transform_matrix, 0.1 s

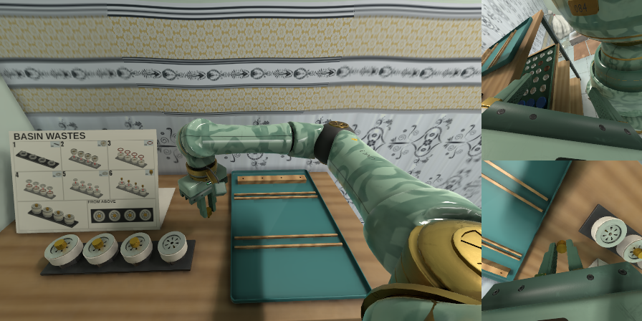R 500 -249 108, 0 -1 -100, -5 100 -1, 19. L 272 37 -18, -35 -82 -45, -53 57 -63, 110. Base. Head -43 33. Camera 170 -61 504, 61 -57 -54, -68 -73 0
right matrix: -0.999 -0.054 -0.002 0.500 -0.053 0.999 -0.005 -0.249 0.003 -0.005 -1.000 0.108; gripper: 0.019
left matrix: -0.775 -0.528 -0.348 0.272 -0.020 0.571 -0.821 0.037 0.632 -0.629 -0.453 -0.018; gripper: 0.110
base: 0.000 0.000 0.000
head: -0.749 0.575

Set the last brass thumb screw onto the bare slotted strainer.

right matrix: -0.861 -0.509 0.004 0.504 -0.509 0.861 0.002 -0.215 -0.004 -0.001 -1.000 0.108; gripper: 0.011
left matrix: -0.775 -0.528 -0.348 0.272 -0.020 0.570 -0.821 0.037 0.632 -0.630 -0.452 -0.018
